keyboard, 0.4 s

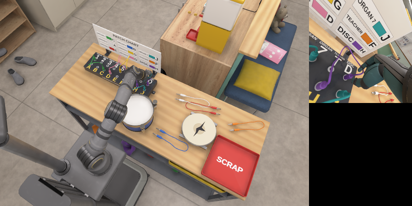R -48 1151 749, 7 100 -7, 69 0 72, 13, tips 13 21 104, 13 58 105, 5 36 61. Base. Camera 1259, 0 89 45, 100 0 0

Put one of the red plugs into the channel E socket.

> r18 x1 thumb 0 1 0 index 0 -1 0
